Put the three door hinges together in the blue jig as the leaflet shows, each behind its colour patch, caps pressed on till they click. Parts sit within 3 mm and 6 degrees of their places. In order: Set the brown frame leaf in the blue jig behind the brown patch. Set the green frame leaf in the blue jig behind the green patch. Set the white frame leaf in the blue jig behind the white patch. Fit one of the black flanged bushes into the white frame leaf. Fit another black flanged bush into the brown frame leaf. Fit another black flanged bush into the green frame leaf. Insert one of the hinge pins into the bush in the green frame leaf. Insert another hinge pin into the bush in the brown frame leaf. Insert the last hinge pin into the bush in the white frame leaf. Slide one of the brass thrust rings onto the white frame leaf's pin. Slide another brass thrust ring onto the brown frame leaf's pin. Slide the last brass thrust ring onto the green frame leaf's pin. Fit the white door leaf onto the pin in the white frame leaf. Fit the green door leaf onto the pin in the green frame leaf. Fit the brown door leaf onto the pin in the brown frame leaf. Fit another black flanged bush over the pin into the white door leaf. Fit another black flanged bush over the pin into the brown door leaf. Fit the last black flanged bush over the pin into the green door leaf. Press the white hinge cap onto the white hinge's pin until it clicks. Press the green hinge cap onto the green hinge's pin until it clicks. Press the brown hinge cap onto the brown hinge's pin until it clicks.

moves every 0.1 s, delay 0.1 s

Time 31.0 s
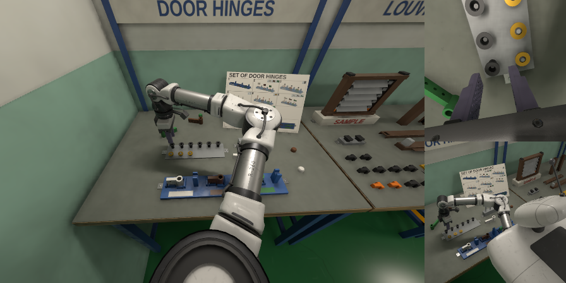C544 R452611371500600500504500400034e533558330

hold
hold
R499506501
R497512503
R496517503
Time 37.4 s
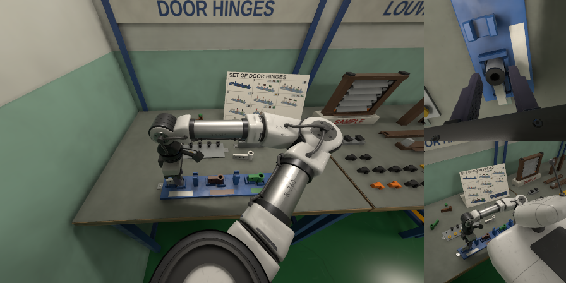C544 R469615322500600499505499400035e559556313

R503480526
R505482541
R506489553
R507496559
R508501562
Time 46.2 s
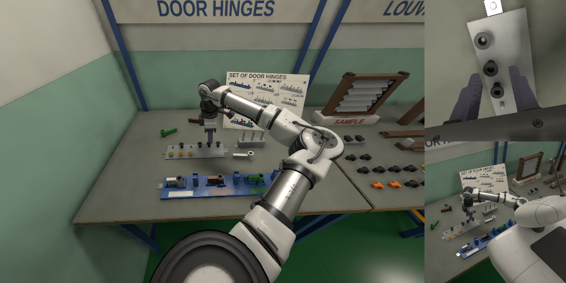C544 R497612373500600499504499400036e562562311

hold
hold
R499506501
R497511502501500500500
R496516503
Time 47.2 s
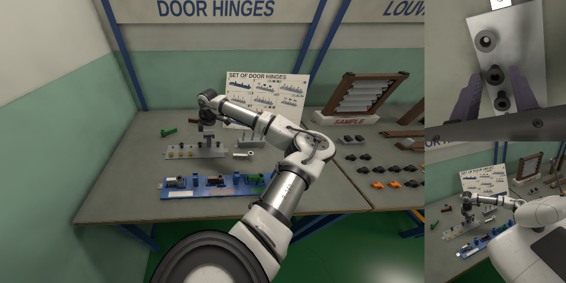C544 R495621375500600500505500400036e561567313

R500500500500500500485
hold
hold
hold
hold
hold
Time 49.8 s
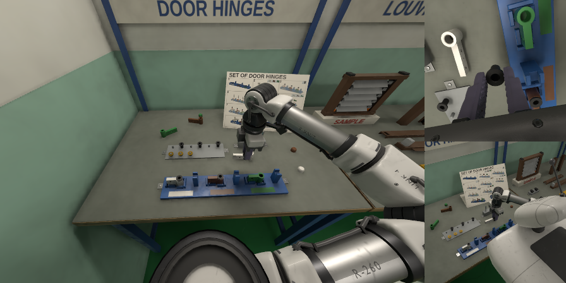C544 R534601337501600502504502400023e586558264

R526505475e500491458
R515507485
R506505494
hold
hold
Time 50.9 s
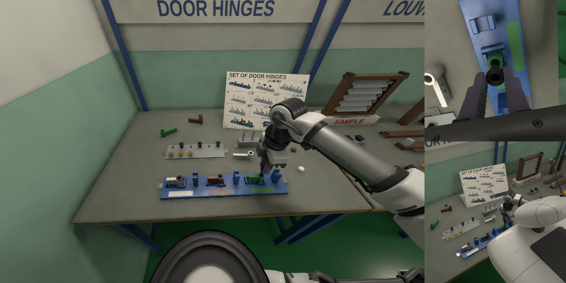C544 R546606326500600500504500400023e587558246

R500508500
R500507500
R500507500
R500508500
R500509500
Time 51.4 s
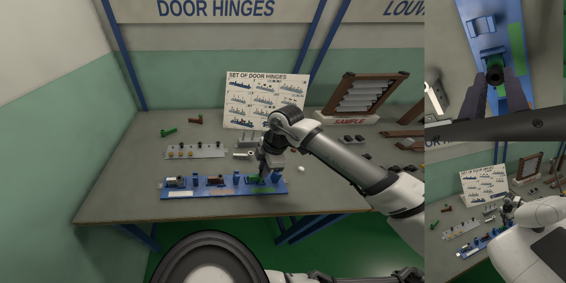C544 R546611326500600499504499400023e588561246

R500509500
R500508500
R501506500
hold
R500501500
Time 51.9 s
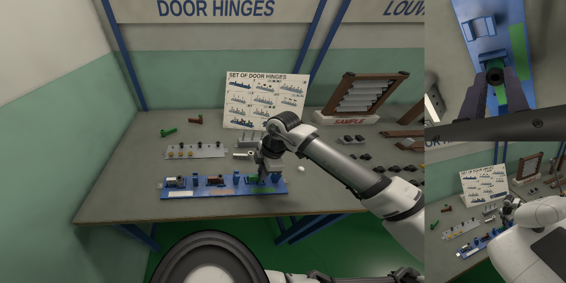C544 R546615326500600500504500400023e588563246

hold
hold
R500501500500500500513
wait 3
R500500500
hold
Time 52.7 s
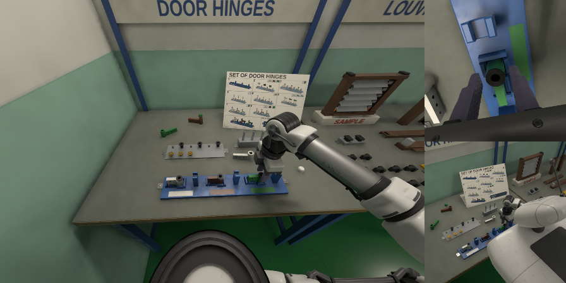C544 R546616326500600500504500400036e588563246

R500496500
R500490501
R502482508500500500487
R506475520
R509474532
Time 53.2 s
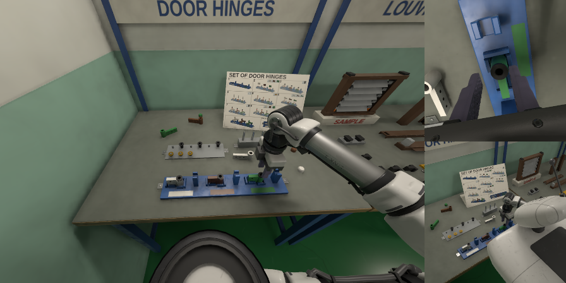C544 R546610328500600500504500400036e588561247

R512476542
R514480548
R515484551
R516487552
R516490552
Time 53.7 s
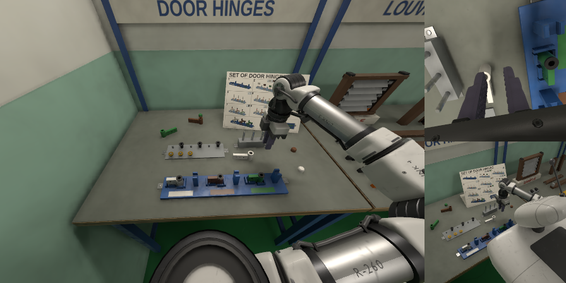C544 R553598352499600499504499400023e585555267

R516494550
R515497548
R512502539
R508506526
R505506513
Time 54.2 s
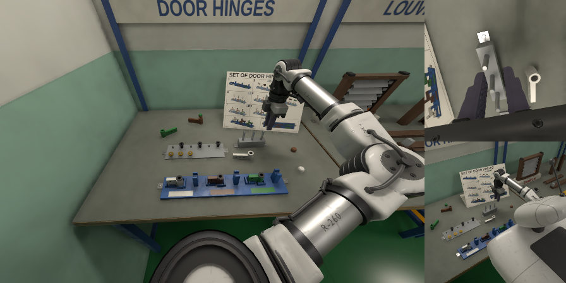C544 R561597376499600499504499400023e577554288

R502503505
hold
hold
R497509501501500499500
R494518502
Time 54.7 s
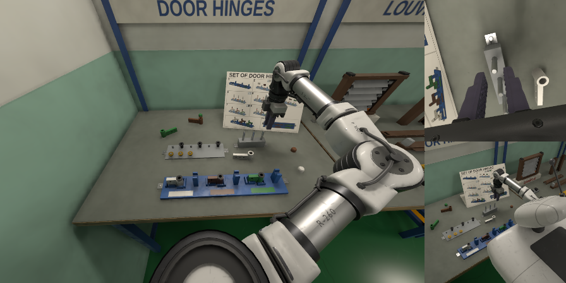C544 R561598379500600500504500400023e576555291

R495526502
R497529501
R499524500
R500516500
R500508500
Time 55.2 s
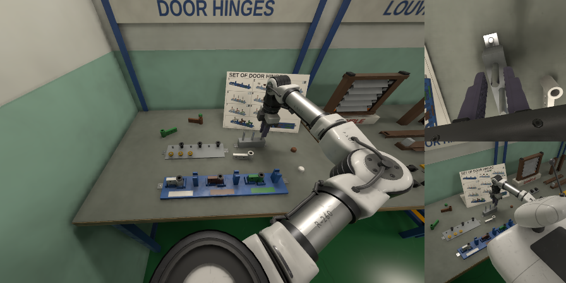C544 R559611379501600500504500400023e577561291

hold
hold
R500500500500500500485
hold
hold
hold
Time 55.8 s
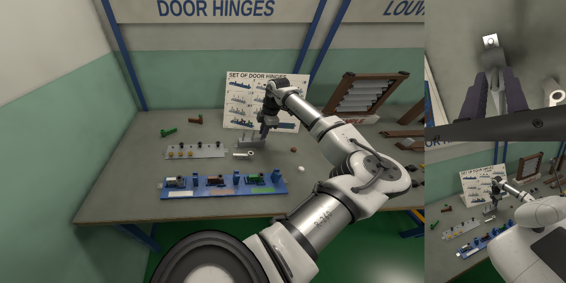C544 R559612379501600500504500400014e577562291

hold
hold
R500500500500500500497
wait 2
R500492500
R500484500
R499478500
R499475499
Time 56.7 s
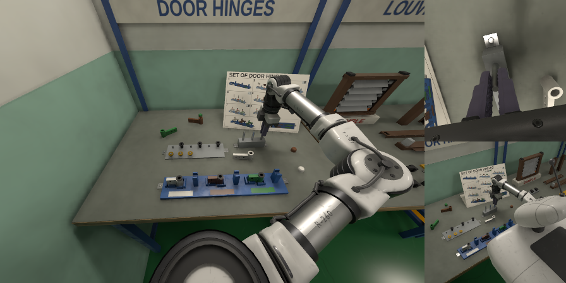C544 R559609379501600500504500400009e577560291

R499473494
R496472487
R492474471
R488478456
R487483446500500500500
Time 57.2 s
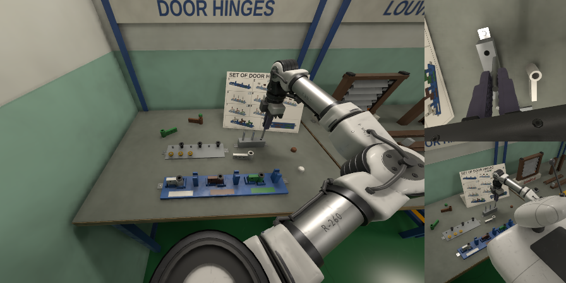C544 R557595373501600501504500400009e577553286

R486488443
R485493442500500500500
R485496442
R485500443
R486504448
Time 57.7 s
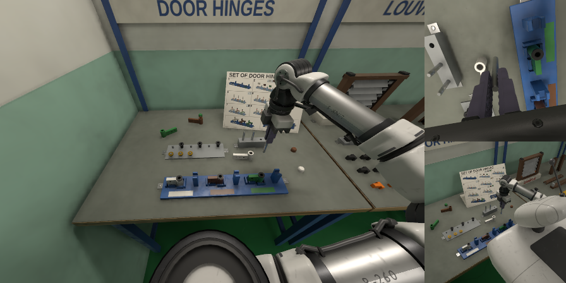C544 R550589343502600502504502400009e584550261

R490508463
R494509479
R497506491
hold
R500501499
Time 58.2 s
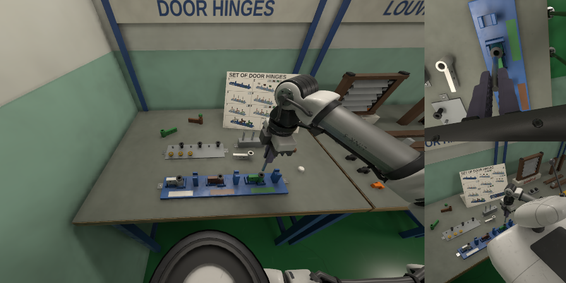C544 R545592326501600501504501400009e586552247

hold
R500501500
R501506500
R502511500499500500500
R502512501
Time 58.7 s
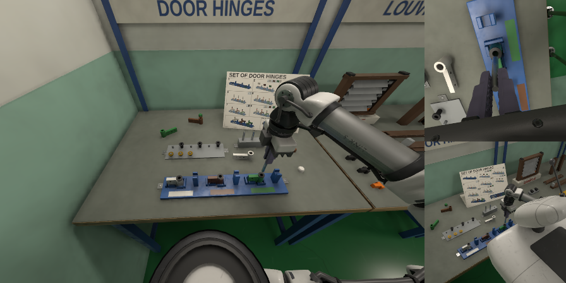C544 R546593326501600501504501400009e586553246

R500510501
R500509500
R500507500
R500507500
R500508500
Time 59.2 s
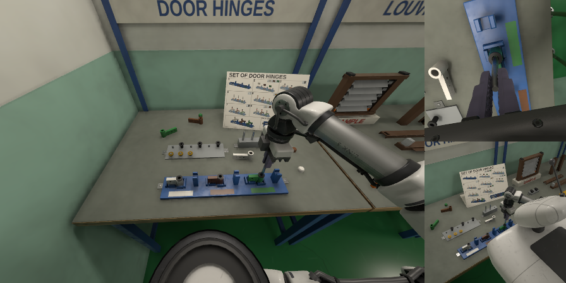C544 R546599326501600500504500400009e587555247

R500510500
R500512500
R500513500
R500512500
R500508500
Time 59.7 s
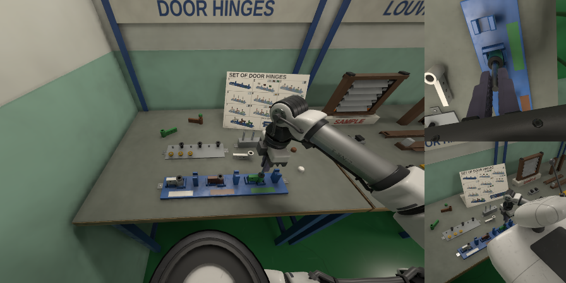C544 R546605326501600500504500400009e587558246

R500506500
hold
hold
R500501500500500500513
hold
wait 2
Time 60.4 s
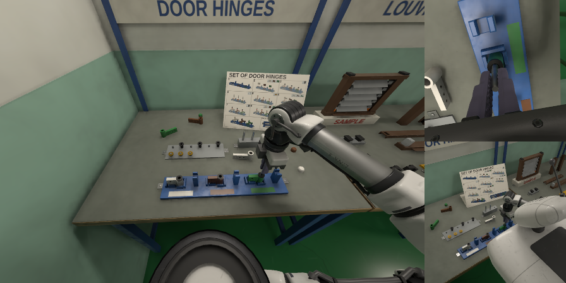C544 R546607326501600500504500400009e587559246

hold
hold
R500498500
R500492500
R500484501
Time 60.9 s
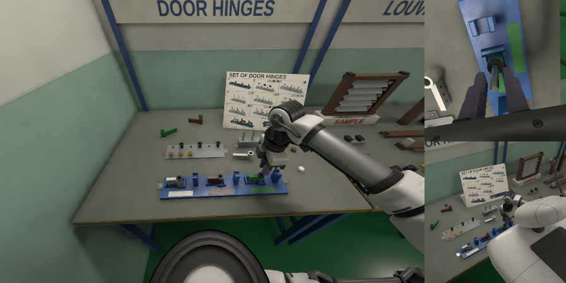C544 R546607326501600500504500400022e587559246

R500476504
R500472510
R501476526
R502482543
R502489554
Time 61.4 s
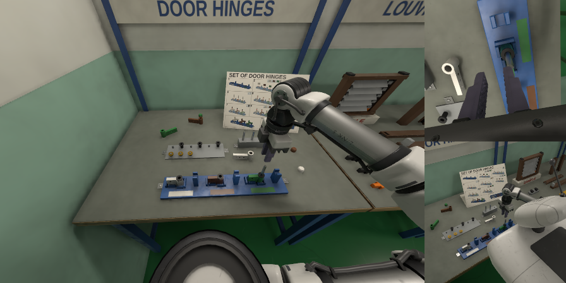C544 R546594334501600500504500400022e586553252

R502494558
R502499559
R503503559501499500500
R503508557
R502511551501500500500
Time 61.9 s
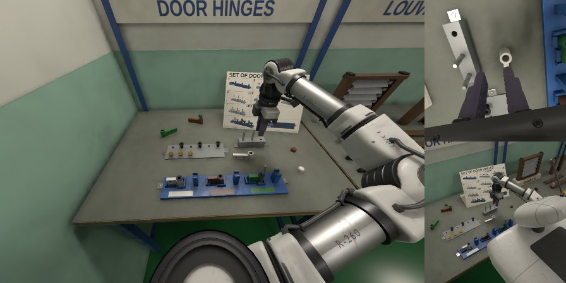C544 R547593365501600500505499400022e580551279

R501512536
R502512521
R502508509
R501503503
hold
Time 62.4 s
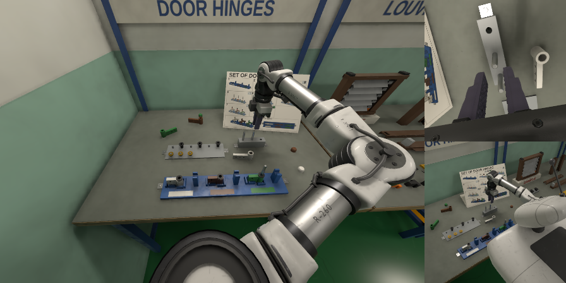C544 R548598379501600500505500400022e574554293

hold
R500508500
R500518500500500501500
R500526500
R500529500
R500524500
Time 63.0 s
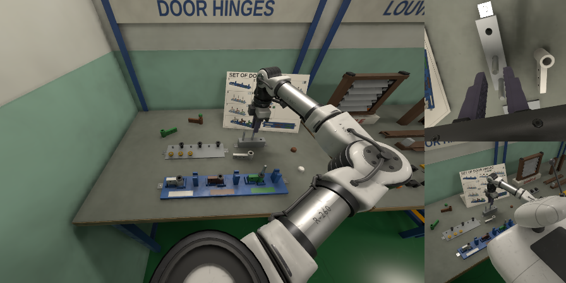C544 R548605379500600500505500400022e575557293

R500515500
R500507500
hold
hold
R500500500500500500485
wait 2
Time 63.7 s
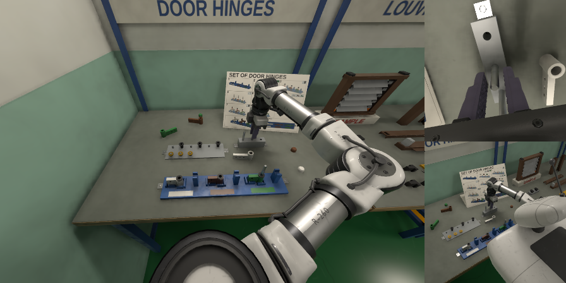C544 R548612379500600500505500400022e576561293

hold
hold
hold
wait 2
R500492500
R500484500
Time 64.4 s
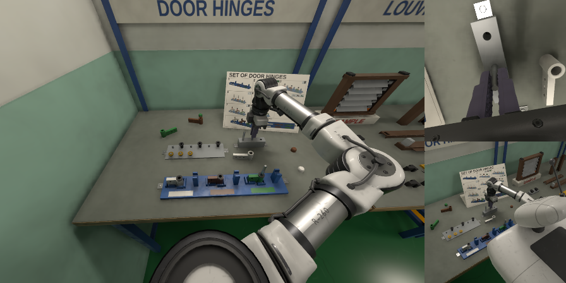C544 R548612379500600500505500400009e576561293

R500478500
R499475499
R497473495
R492474489
R482476475
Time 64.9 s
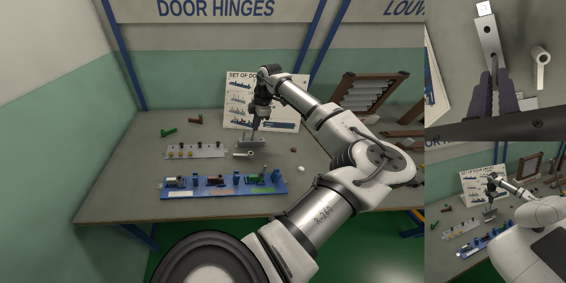C544 R547599377500600500505500400009e575555292

R472479463
R467483456
R464488453
R463492452
R464494452
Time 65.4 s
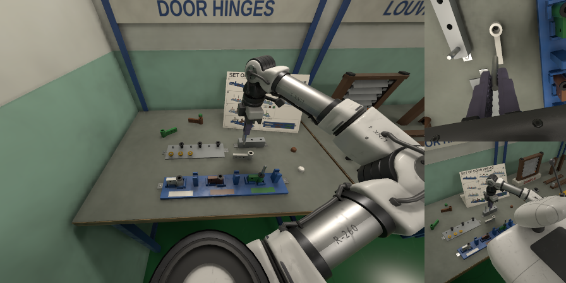C544 R531590356500600501505501400009e578549282

R464496452500500501500
R463499452
R464502454
R468504458e500491489
R477507469
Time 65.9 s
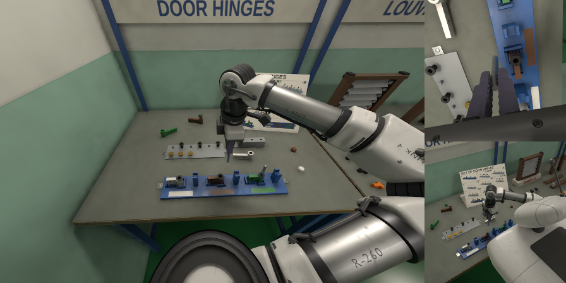C544 R512589331500600501505501400009e580545272

R486508481
R493505492
hold
hold
R500500500
R500502500
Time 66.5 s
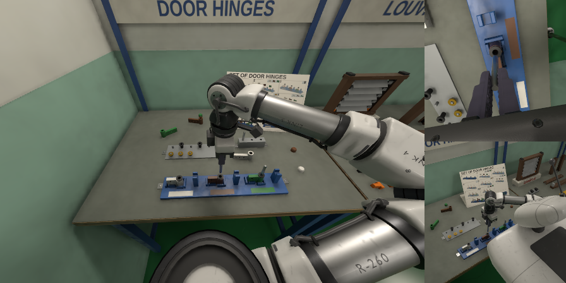C544 R507591324500600501505501400009e580543270

R500507500
R500512500499500499500
R500513500
R500511501
R500508500
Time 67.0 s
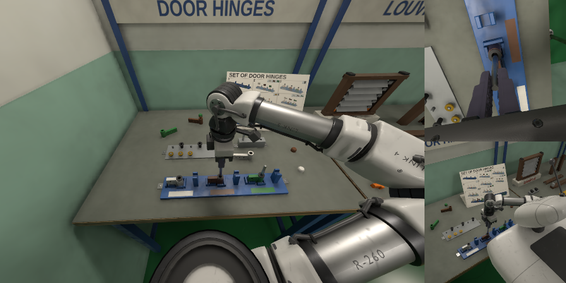C544 R507596324501600500505500400009e580544271

R500507500
R500507500
R500508500
R500510500
R500513500
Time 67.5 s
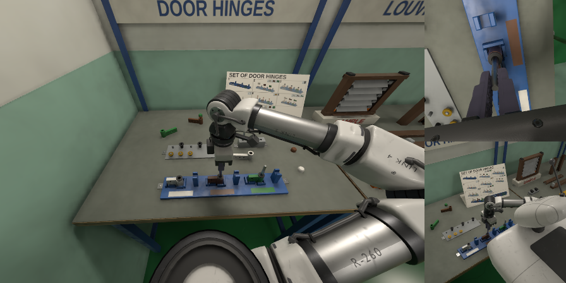C544 R507601324501600500505500400009e580546272

R500513500
R500512500
R500508500
R500506500
hold
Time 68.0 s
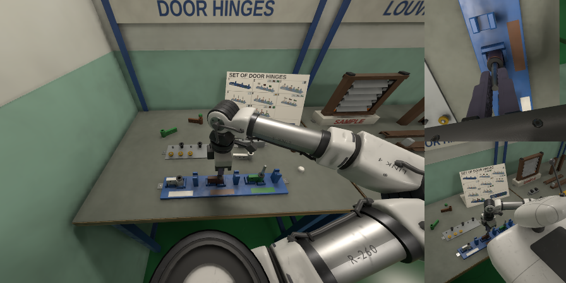C544 R507607324500600500505500400009e581548273

hold
R500501500500500500513
hold
hold
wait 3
R500498500
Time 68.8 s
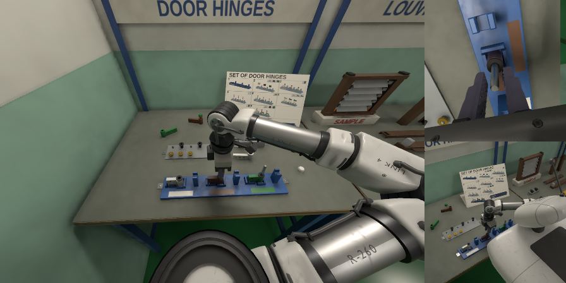C544 R507607324500600500505500400022e581549273

R500492500
R500485500
R501478502
R504474507
R512476521
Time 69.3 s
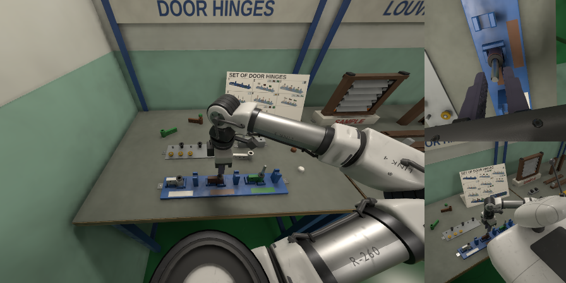C544 R507601324500600500505500400022e580546272

R520481534
R525488543
R527493548
R528497550
R528500550501501500500
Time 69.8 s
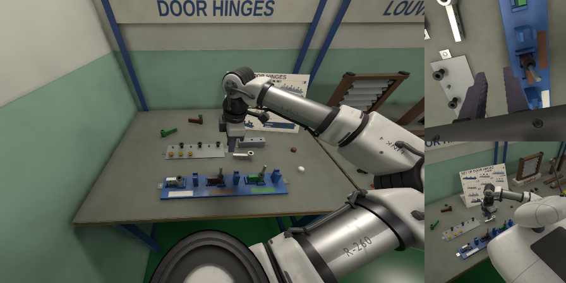C544 R516592340500600499505499400022e578546277

R528503550
R528506550
R527509547
R524510542
R517511530
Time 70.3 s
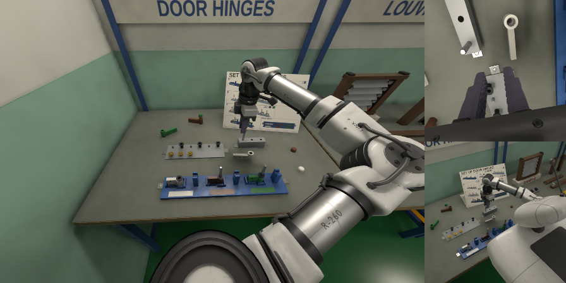C544 R531593367499600499504499400022e574550290

R509511518
R504507508
hold
hold
hold
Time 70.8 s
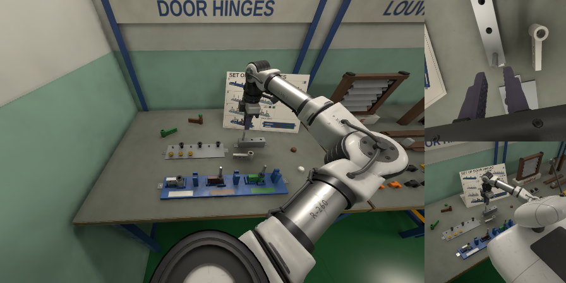C544 R537598378500600500504500400022e572553295

R499509500
R499518500
R500526500
R500529501
R500523500500500499500
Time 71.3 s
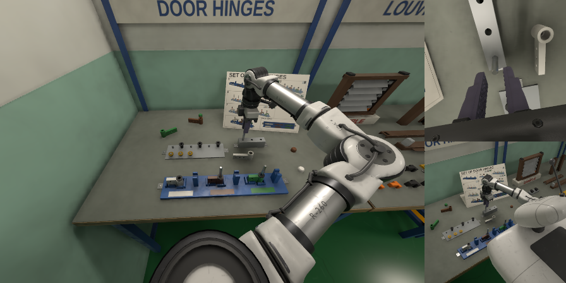C544 R537605378500600500504500400022e573556295

R500515500
R500507500
hold
hold
R500500500500500500485
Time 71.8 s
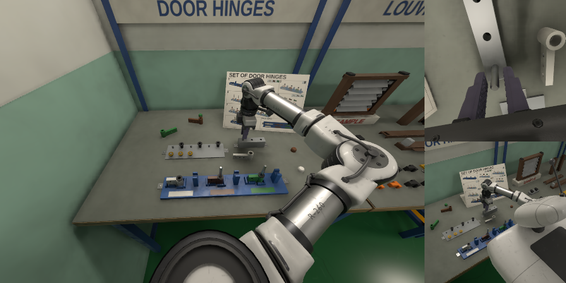C544 R537612378501600500504500400022e574559296

hold
hold
hold
hold
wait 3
R500492500
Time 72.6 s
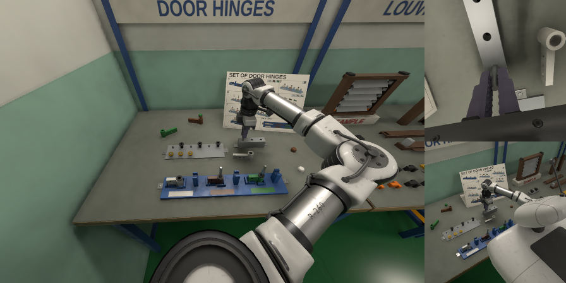C544 R537612378501600500504500400009e574559296

R500483500
R500476500
R499474499
R493474494
R484474487
